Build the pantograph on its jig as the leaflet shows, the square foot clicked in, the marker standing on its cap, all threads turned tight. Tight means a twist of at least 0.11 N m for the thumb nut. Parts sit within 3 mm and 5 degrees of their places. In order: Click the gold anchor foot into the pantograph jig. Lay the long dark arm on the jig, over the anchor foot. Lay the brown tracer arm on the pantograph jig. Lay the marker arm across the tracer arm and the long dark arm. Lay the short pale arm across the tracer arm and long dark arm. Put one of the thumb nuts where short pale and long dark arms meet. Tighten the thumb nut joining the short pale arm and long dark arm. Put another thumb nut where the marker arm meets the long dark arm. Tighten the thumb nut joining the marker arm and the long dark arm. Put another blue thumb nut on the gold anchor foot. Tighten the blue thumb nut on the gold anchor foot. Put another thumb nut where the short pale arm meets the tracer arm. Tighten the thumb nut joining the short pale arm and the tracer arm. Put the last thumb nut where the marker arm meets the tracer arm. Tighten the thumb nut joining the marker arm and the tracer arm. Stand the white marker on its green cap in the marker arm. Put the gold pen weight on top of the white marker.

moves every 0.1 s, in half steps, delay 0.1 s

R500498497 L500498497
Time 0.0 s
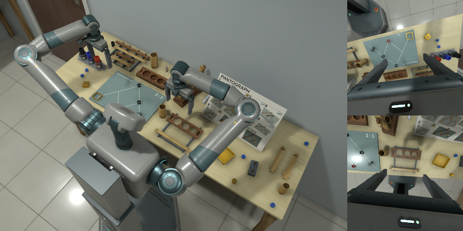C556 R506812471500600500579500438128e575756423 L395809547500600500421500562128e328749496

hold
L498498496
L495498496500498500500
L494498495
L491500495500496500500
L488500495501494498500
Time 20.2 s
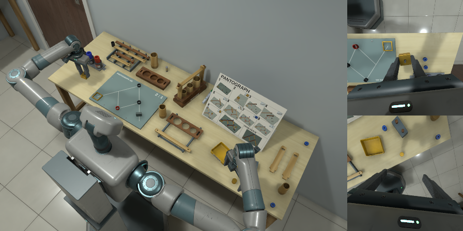C556 R569836383500600500537500407128e569788300 L363849554500600501412499548039e300790497

L572596414
L552622437
L530620460
L514602478498502499500
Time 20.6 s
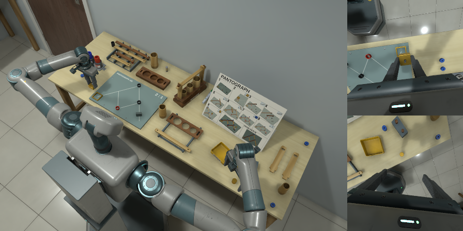C556 R570836383500600500537500407128e569788300 L374863541500600501417500555039e301791498

L505566488
hold
L500510497
hold
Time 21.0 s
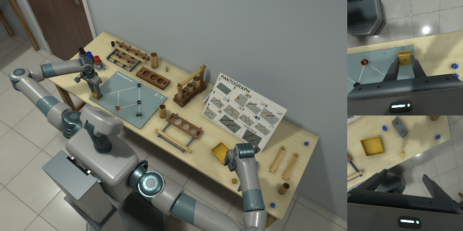C556 R569836383500600500537500407128e569788300 L375874539500600500417500556039e301792499

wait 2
L498498499
L500502497
L500506497
L500510497
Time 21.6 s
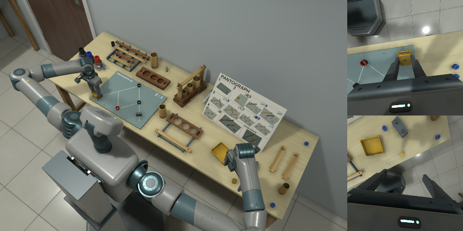C556 R570836383500600500537500407128e569788300 L375875539500600500417500556039e301792499

L498514499
L498514499
L498516499
L500518497
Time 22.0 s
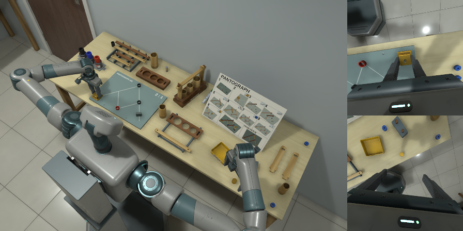C556 R570836383500600500537500407128e569788300 L375877539500600500417500556039e302793500

L498520499
L498524499
L498528499499500502500
L498530499
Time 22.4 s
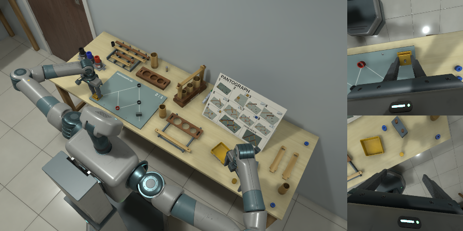C556 R570836382500600500537500407128e569788300 L375878539500600501417500556039e302793500

L498530499
L498528499
L498522499
L498512499
L498506499
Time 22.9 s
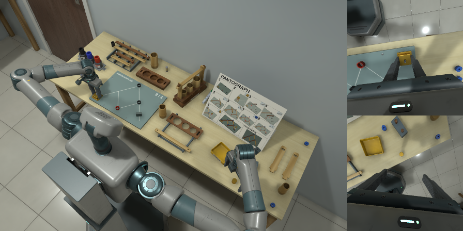C556 R570836382500600500537501407128e569788300 L375878539500600500417500556039e302793500

L498502499
L498500499
hold
hold
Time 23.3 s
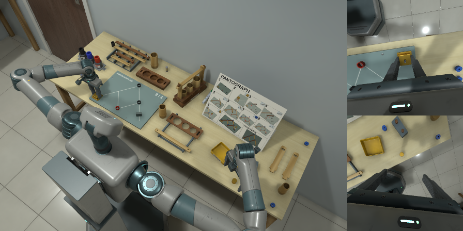C556 R570836383500600500537500407128e569788300 L375878539500600500417500556039e302793500

hold
L500496500
L500494500
L500492500
hold
hold
L500492500500500500500
hold
hold
hold
L500496497
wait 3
L500498497500500500519
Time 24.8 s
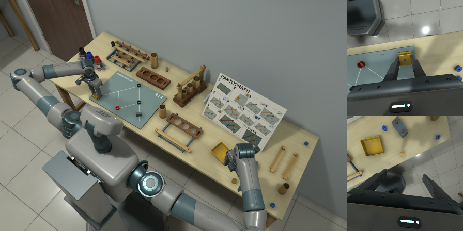C556 R569836383500600500537500407128e569788300 L375878539500600500417500556039e302793500

hold
hold
hold
L502488501500502500500
L509458505500504500500
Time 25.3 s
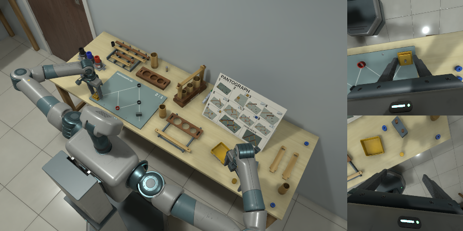C556 R570836383500600500537500407128e569788300 L375878539500600500417500556058e302793500

L529432515500514500478
L566422534502530501500
L601428548500544503500
L626436562502556504500
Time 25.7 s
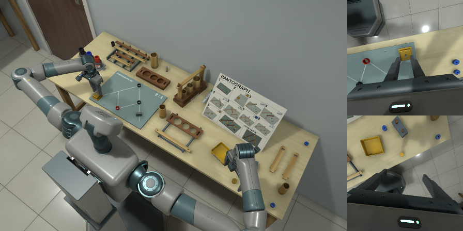C556 R569836383500600500537500407128e569788300 L381869542500600501423499563036e307794506

L637440565503560503500
L638442567503562503500e630516594
L638442567504562501500
L638442567504560501500
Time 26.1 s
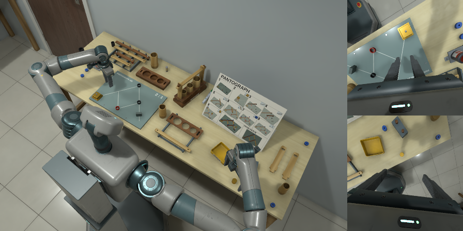C556 R570836383500600500537500407128e569788300 L402860553498600502447498585036e327798521

L629446562504556501500
L611454552504548501500
L581464538504536501500
L548478523506522500500
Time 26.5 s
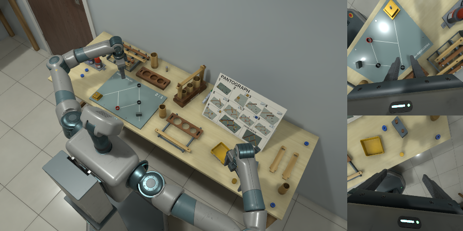C556 R570836383500600500537500407128e569788300 L422852562498600504474496597036e346798530

L521488510
hold
hold
hold
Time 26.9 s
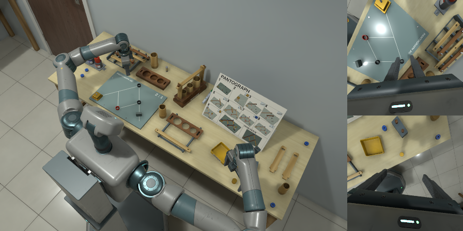C556 R570836383500600500537500407128e569789300 L426850564499600506481494598036e349797531

hold
hold
hold
L497500500
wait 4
B501504500
B502514500
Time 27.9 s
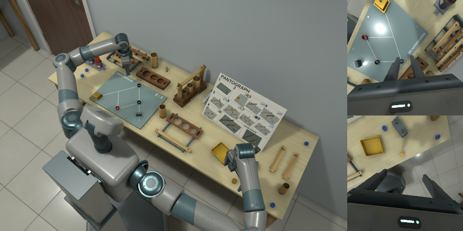C556 R570836383500600500537500407128e569789300 L426850565499600506481494598036e349797531

B503527500
L493502505498500499500 B504539499
B506549499
B507557499
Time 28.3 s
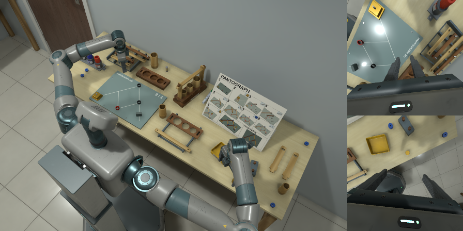C556 R559836393500600500537500407128e558788311 L416850575499600506481494598036e338797541

B508563500
B509566499
B509568499
B509567499
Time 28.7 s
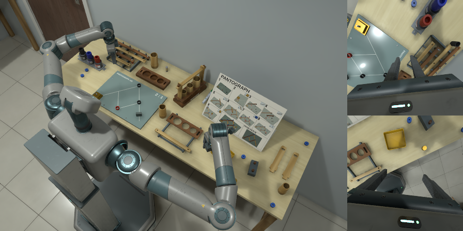C556 R540836412500600500537500407128e539789329 L398850594499600505481494598036e320797561

B508565500
B507559500
B506552499
B505542499
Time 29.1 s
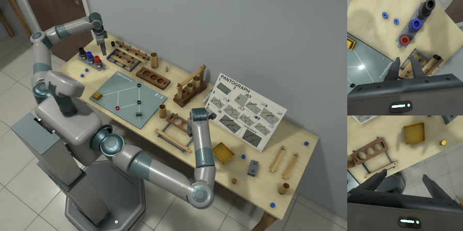C556 R522836430500600500537500407128e521789347 L380850613499600505481495598036e303797579

L502496494 B504532500
B503519500
B501508500
hold
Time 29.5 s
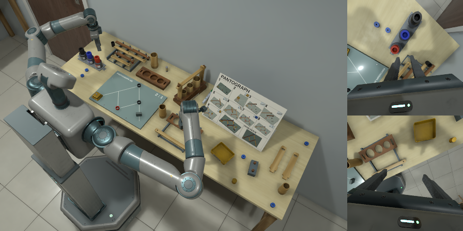C556 R516836437500600500537500407128e515789353 L374850619499600505481495598036e296797586

hold
hold
hold
L500500503500502500500
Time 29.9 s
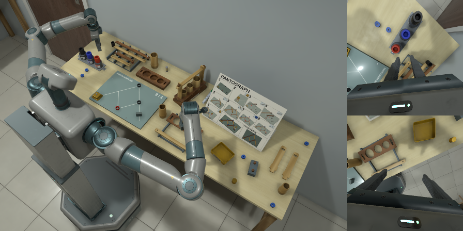C556 R516836436500600500537500407128e515789353 L374850619499600505481494598036e296797585

L518498510500510500500
L543498521503520500500
L576512537503534500500
L603530552503546500500
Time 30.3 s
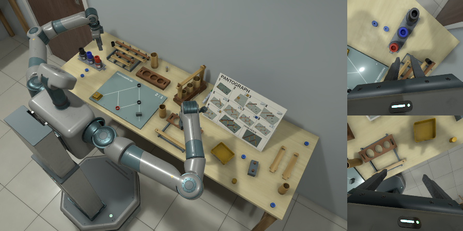C556 R516836436500600500537500407128e515788353 L379850621500600506490494599036e302798587

L621544562504554501500
L630552567506558500500
L632554567506560500500
L632554567507560498500e644514505
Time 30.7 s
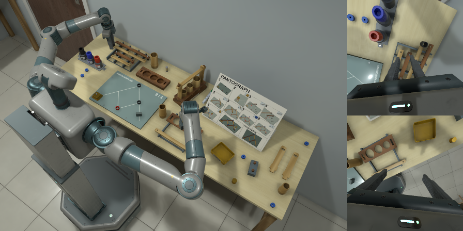C556 R516836436500600500537500407128e515789353 L399858632501600507520493598036e322801590

L631554566507560498500e650510498
L624552565507556498500
L600550552505546497500
L571546537505532497500
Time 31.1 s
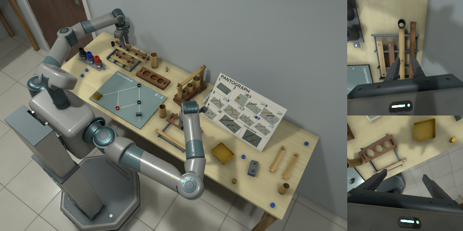C556 R516836436500600500537500407128e515788353 L419866641504600508548491587036e345802589

L540534521504520498500
hold
hold
hold
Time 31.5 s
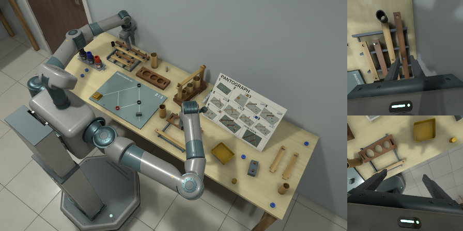C556 R516836436500600500537500407128e515788353 L424871644505599509556490582036e352804588

hold
L498512496
L500526494500498497500
L498536493
L498538496
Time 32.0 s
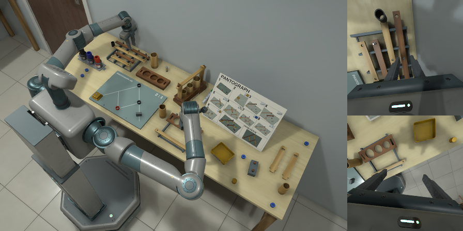C556 R516836436500600500537500407128e515788353 L424873644506599509555489583036e351806587

L497530497
L498522499
hold
hold
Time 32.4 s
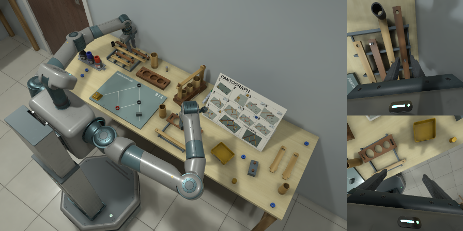C556 R516836436500600500537500407128e515788353 L424878644506599509555489583036e351808587

hold
L497498500500500500464
hold
hold
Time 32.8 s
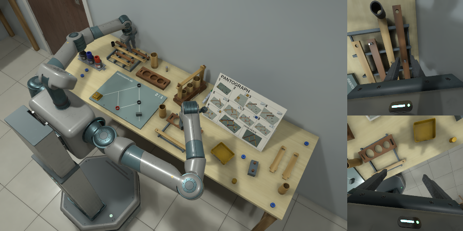C556 R516836436500600500537500407128e515788353 L424878644506599509555489583022e351808587

hold
L497498497
hold
hold
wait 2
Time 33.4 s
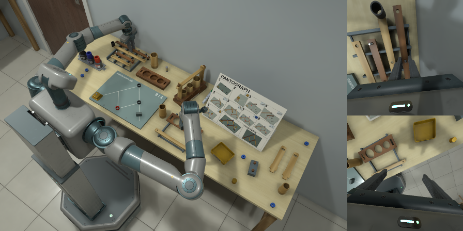C556 R516836436500600500537500407128e515788353 L424878643506599509555489583021e351808587

hold
L498464499
L497430495
L495392475500494500500
L489376448500486500500e463442513
L484370420500478500500
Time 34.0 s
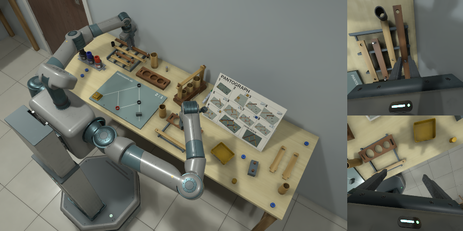C556 R516836436500600500537500407128e515788353 L424868642506599509554489583021e348803589

L479376399500472500500
L476388381497466500500
L475400370497464500500
L473414360497460500500
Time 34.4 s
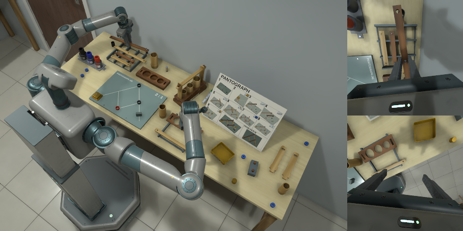C556 R516836436500600500537500407128e515789353 L422849626505599511541488591021e338795590

Re503500505 L471430353497458500500e466462502
L470452345497456500500e467458501
L469472341497454500500e476452500
L468498338496454502500e484462500
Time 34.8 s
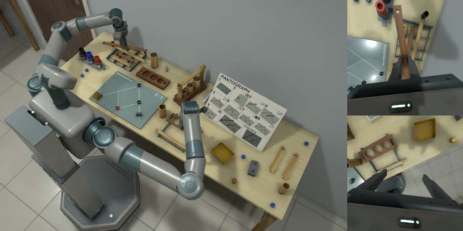C556 R516836436500600500537500407128e515789353 L418838604503599512519488597021e332789591

Re502498504 L468520338496454502500e496478499
L470544342496456502500
L472564349497458500500
L473580357497460500500
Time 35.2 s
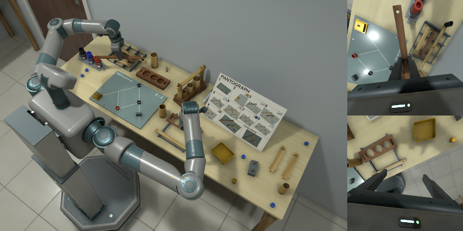C556 R516836436500600500537500407128e515789353 L413842579500599512495488599021e332788591

L473596366497462500500
L476608378497466500500
L478616394497470500500
L486608424497480500500
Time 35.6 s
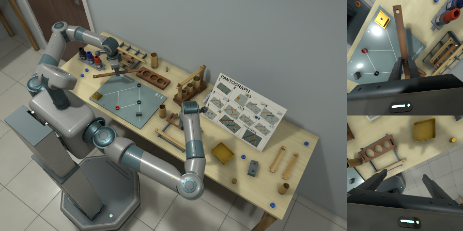C556 R516836436500600500537500407128e515789353 L409857559497599511475488596021e337797590

L490594457497488500500
L494562482
hold
hold
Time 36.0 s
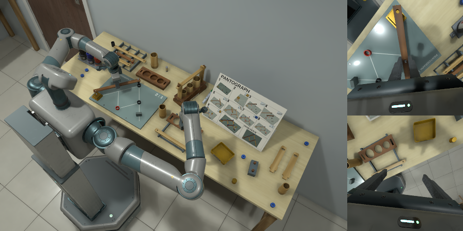C556 R516836436500600500537500407128e515789353 L408871551496599510468489594021e338805589

hold
hold
L500498497493500496500
L501500496487500494500
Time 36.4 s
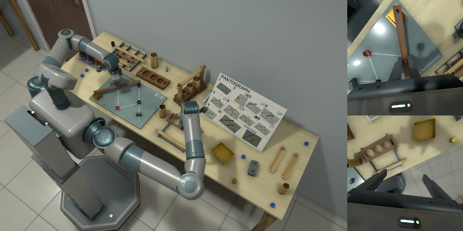C556 R516836436500600500537500407128e515789353 L408871551497599509468490594021e338805590

L500508494
L498516496
L497522497
L498522499
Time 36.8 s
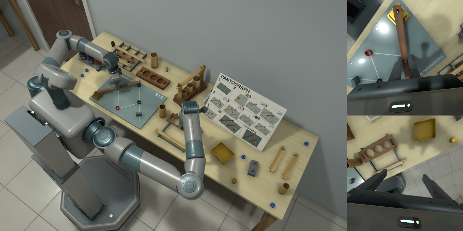C556 R516836436500600500537500407128e515789353 L408874551499600504468496595021e335807589

L498520499
L498516499e500504500
hold
hold
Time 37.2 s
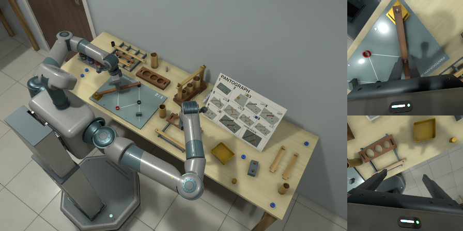C556 R516836436500600500537500407128e515789353 L408876551498600504468496595021e335808589

hold
hold
L497500500498500499515
hold
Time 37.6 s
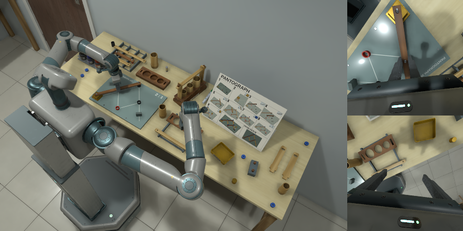C556 R516836436500600500537500407128e515789353 L408877551498600504468496595036e335808589

L497500500
hold
L499478502500498500500
L497444503500496500500
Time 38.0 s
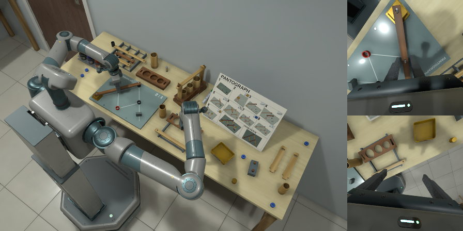C556 R516836436500600500537500407128e515789353 L408876551499600503468496595036e335808589

L499424531500470500500
L502430581498430499500
L502454629498390499500
L503478659500364497500
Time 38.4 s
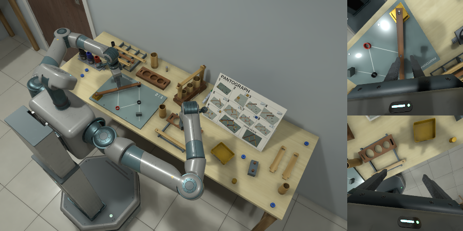C556 R516836436500600500537500407128e515789353 L409866560498600502442497582036e331803590

L502494671500354497500e463496500
L504502676500350497500e476494500
L506506677501350496500
L506508677503350497500
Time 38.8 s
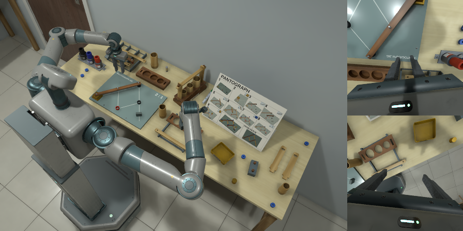C556 R516836436500600500537500407128e515789353 L410866587498600499401498515036e327802590

L506508677503350497500
L506508677503350497500
L504512657504364498500e541504498
L502520626504392498500e541504498
